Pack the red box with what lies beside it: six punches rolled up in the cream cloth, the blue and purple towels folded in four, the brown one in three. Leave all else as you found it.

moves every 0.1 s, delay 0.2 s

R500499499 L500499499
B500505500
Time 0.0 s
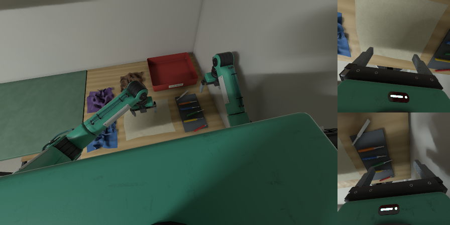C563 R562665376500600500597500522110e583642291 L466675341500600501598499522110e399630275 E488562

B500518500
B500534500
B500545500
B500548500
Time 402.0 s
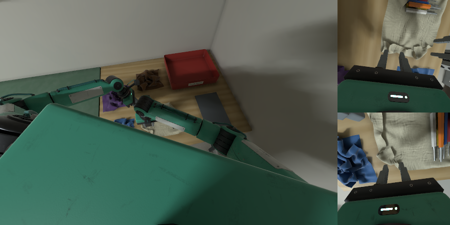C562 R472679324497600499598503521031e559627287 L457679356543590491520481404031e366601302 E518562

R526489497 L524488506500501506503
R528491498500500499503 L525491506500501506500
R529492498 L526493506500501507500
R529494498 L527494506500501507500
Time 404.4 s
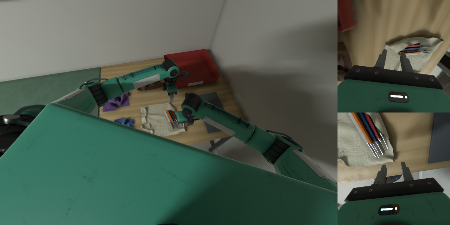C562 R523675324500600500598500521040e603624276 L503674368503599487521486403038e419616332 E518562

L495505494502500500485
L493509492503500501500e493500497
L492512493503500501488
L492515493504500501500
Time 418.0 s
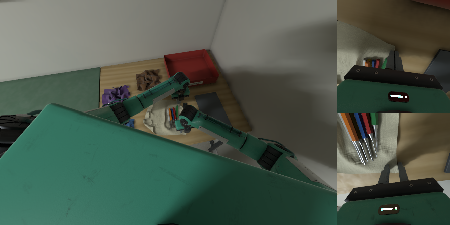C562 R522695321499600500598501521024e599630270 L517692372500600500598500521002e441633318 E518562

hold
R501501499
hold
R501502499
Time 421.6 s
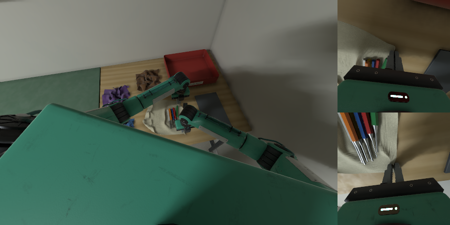C562 R522695321500600499598501521008e599630271 L517692372500600500598500521002e441633318 E518562

hold
R500501499
hold
hold
R500502499
hold
hold
hold
hold
R500501499
hold
hold
R500502499
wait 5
R500501499
hold
hold
R500500499
hold
R500499499
hold
R500498499501500500495
hold
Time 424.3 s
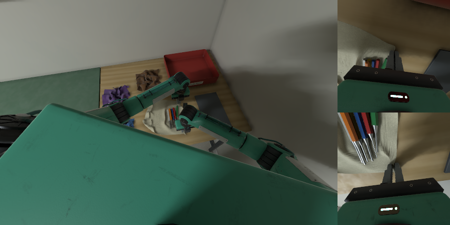C562 R522695321500600499598500521007e599630270 L517692372500600500598500521002e441633318 E518562

hold
hold
hold
hold
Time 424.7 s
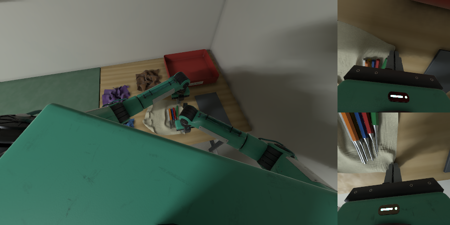C562 R522695321500600500598500521002e599630270 L517692372500600500598500521002e441633318 E518562

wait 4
R500497500500500499500 L499497500
R499495500 L498495500
R499493499500501499500 L497494500501501499500
R499493498500501498500 L497494499
R498492498 L496494499500500498500
R497492499501501498500 L496493499500500498500
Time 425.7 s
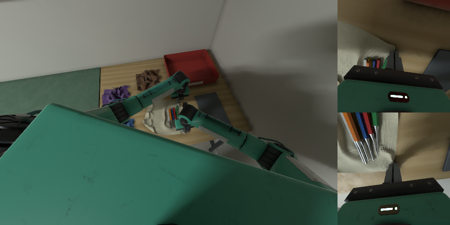C562 R522693321501600500598499521002e599630271 L516690372501600500598499521002e439633318 E518562

R496492499 L495493499501501498500
R494492498500500498500 L494493499
R494492498500501498500 L493493499500501498500
R493493499501501498500 L493493499500501498500
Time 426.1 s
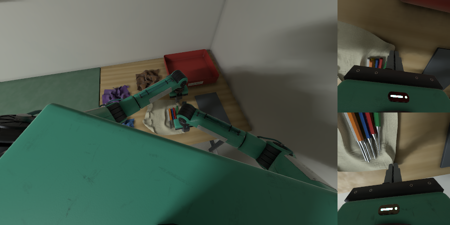C562 R521690321503600501598497519002e598630272 L515688372503600501598496520002e436633317 E518562

R493493499501501498500 L493494499501501498500
R492493498 L492494499501501498500
R491493498500501498500 L491494499501501498500
R491494498501501497500 L491495498501501498500
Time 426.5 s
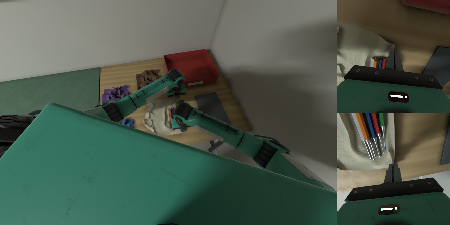C562 R518687321506600501598494518002e595630274 L512685372506600501598494518002e432634316 E518562

R490495498 L491495498501501498500
R490495498501501498500 L490495498501501498500
R490496498500501498500 L491496498500501498500
R490497498500501498500 L490498498500501498500
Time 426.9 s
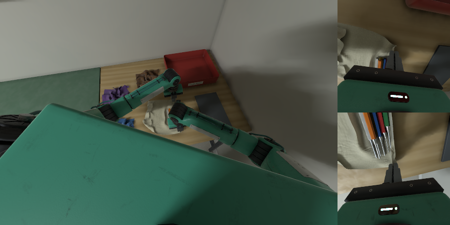C562 R514685320509600502598491517002e591630276 L508684371509600502598491517002e427634315 E518562

R490497498501501498500 L490498499501501498500
R489497498501501498500 L490498499501500498500
R489498498501501498500 L490498498501500498500
R490500498500501497500 L491499498501501498500
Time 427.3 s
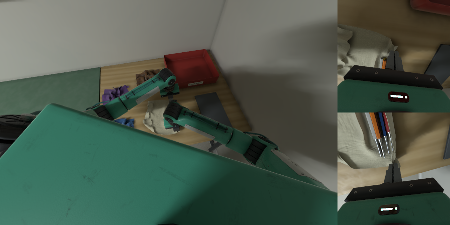C562 R510684320512599503598487515002e586631278 L504683371512599502598487515002e422634313 E518562

R490500498 L491500498501501498500
R491500498501500498500 L491500499501501498500
R492501498501501498500 L492501498501501498500
R492502498501501498500 L493502498
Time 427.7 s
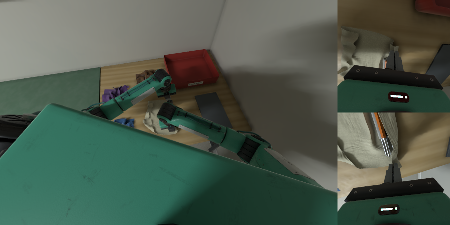C562 R505684320516599503598484514002e581631279 L500683370515599503598484515002e417634311 E518562

R492502498 L493502498500501498500
R493502498501500499500 L493501499
R494502498 L494502498501500499500
R495502498500501499500 L495502498501500499500
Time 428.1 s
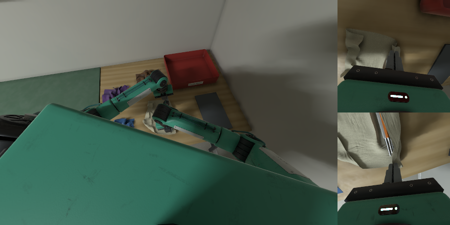C562 R502684319518598504597481513002e577631280 L496684370518598504597482513002e414634310 E518562

R495502498500501499500 L496502499501501499500
R496502498 L496501499501501499500
R498501499500500499500
hold
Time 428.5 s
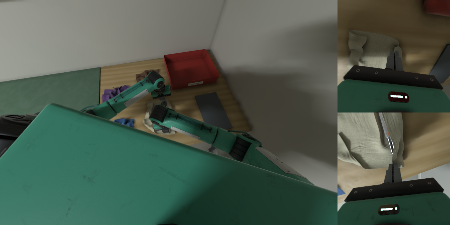C562 R499686319520598504597480512002e573632280 L494685370520598504597480512002e411634308 E518562

hold
hold
hold
hold
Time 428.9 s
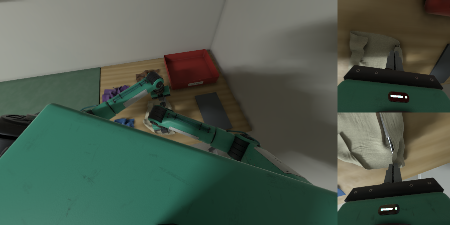C562 R499686319521598504597479512002e572632280 L493685370520598505597479512002e410634307 E518562

hold
R500502499501500499500e499498503 L499501499500500499500
R499504499e497498503 L499504499500500498500
R498506499501500498500 L498506499501500498500
R498507498500500497500 L498507499501500497500
R498508498501500497500 L497507499501500497500
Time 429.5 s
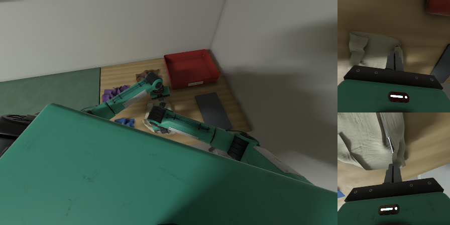C562 R498687319522597504597478512002e572631281 L493686370521598504597478512002e410634307 E518562

R498508499501500498500 L497507499501500497500
R499506499501500498500 L498506499501500498500
R499504499500500498510 L498505499500500499511
R498502499 L498502499500500499500
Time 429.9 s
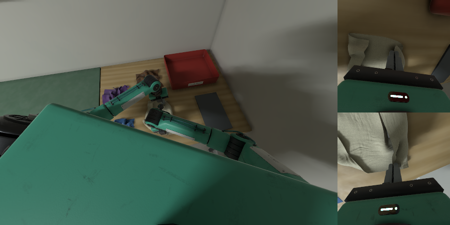C562 R497691319526596505596474511002e569632281 L492690370526597505596474512002e408635305 E518562

R498498499500500500520 L498498499501500499513
R497494498 L496494498
R495492498 L495492497500500501500
R495490498500500502500 L495490498
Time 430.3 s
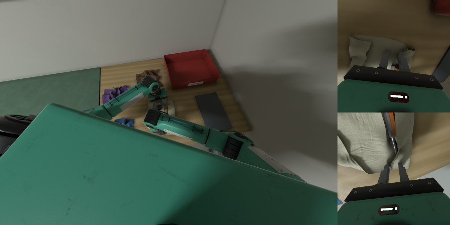C562 R496692319527596505595472512025e567632281 L491691369528596506595472511026e407635303 E518562

R496489499500500503503 L496490499499500502503
R497488500499500504500 L496488500499500504500
R496486500499500505500 L495486500499500505500
R494484501499500506500 L492485501499500505500
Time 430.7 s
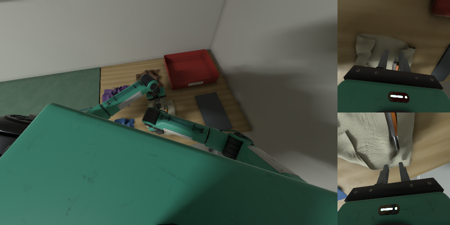C562 R494688319525597505596475512028e567632281 L488687369525597505596475512029e405634304 E518562

R491484501499500507505 L489486501499500505504
R488483502498500508500 L487486503499500505500
R487484503498500508500 L486486504499500506503
R486485505499500508500e497496506 L485488505499500506500
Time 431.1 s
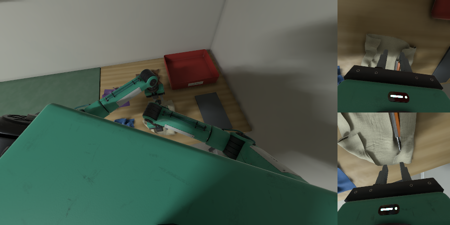C562 R491681319515599503598484512033e568631282 L484681370518598504598482512033e404632307 E518562

R486486506499500508504 L484490506499500506500e496490511
R485488506498500507500 L484492506499500506500
R485491506498500507500 L485494506499500506503
R485492506499500507500 L485495506499500505500
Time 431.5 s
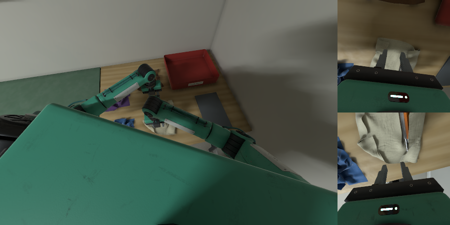C562 R485675322504600500599496512037e567630283 L477677373509600502599490512036e402628310 E518562

R487494506499500506503 L486496506499500504500
R489495505499500505500 L489498504499500504500
R492496503500500504500 L492499503499500503500
R496498501 L496498501500500502500
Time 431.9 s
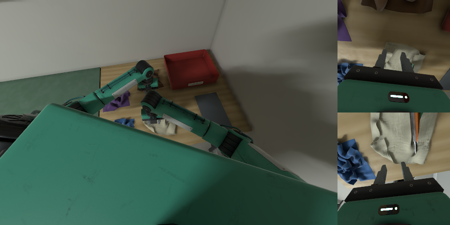C562 R479673325496600498599505512040e564630284 L472676375503600501599497512039e400625313 E518562

hold
R500499499
hold
L501499500500500500503
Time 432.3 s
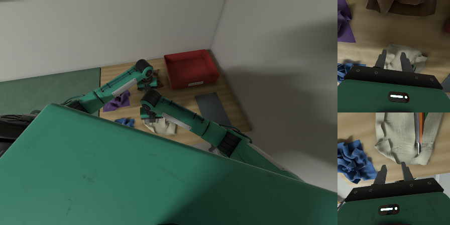C562 R477672326492600498599508512040e562630284 L470676376500600500599500512039e400625314 E518562

L502498502500503500500
L503497505500507500500
L504496507500511500500
L505495509500513500500
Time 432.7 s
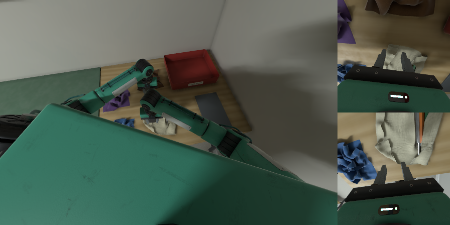C562 R476672326492600498599508512040e562630284 L470676377500600500599500511042e401624314 E518562

R500501500500503500500 L505494511500514500500
R499502502500507500503 L506494512500516500504
R497504503500509499500 L506493513500517500500
R496505504500511499504 L506493513500517500500
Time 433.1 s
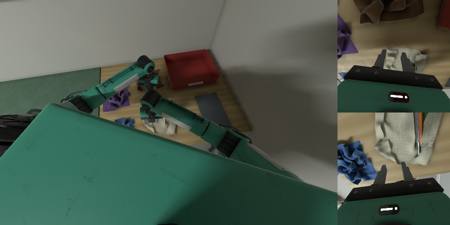C562 R476673326492600498599508509040e562630284 L472674382500600500599500490043e402622318 E518562

R496506505500513498500 L506493512500516500500
R496506506500514498500 L506493513500516500503
R496507506500514498500 L505494512501515500500
R495507507500515499504 L505495510501514499500
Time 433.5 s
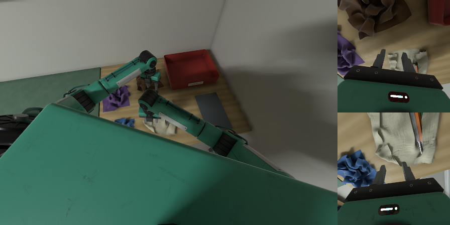C562 R474675329494600499600505492046e558631283 L474671388500600500594500465049e406619323 E518562

R495507507500516498500e490495505 L505495508500511499500
R496507506500515498500e495491512 L503496506500509500500
R497503504501509499500e501488514 L502497503
Re506488514
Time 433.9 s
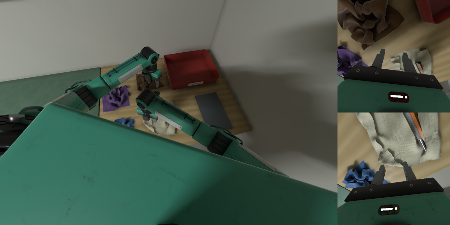C562 R473678332497600499596503472050e553630283 L476670392501600500586499450049e408616327 E518562

R501499499500501500500e507487515
R500502501500505500503e503488513 L501499498500500500500
R497504504500510499504e495491508
R495505505500512499500
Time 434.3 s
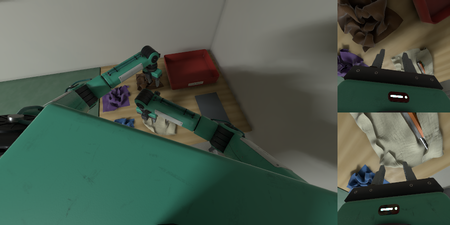C562 R472679333498600500593502463050e555625288 L476669393500600500584500446049e409616328 E518562

R496505505500512499500 L500499499
R498503503500508499500e493496504
Re500490510
Re505486513
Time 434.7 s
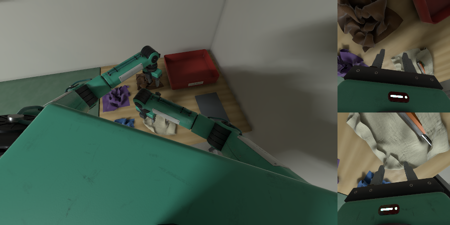C562 R470682335500600500586500448054e552623290 L476669393500600500584500446049e409616328 E518562

R500500500500502500500
R499502501500505500500e496495504
R498502500500505500500
R500500500
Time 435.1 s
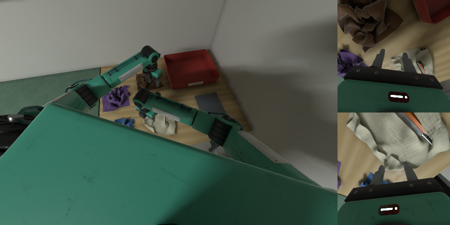C562 R469683336500600500584500446054e552619294 L476669393500600500584500446049e409616328 E518562

hold
hold
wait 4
R501504500
R501510501500500500497
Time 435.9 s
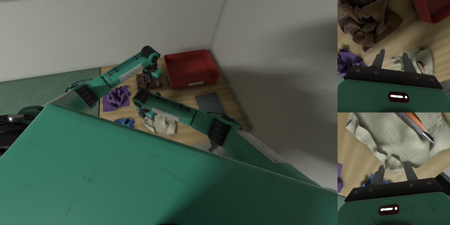C562 R469683336500600500582499443054e552619294 L476669393500600500584500446049e409616328 E518562

R501514501
R501515502e496497503
R501509501e499490509
Re501486512
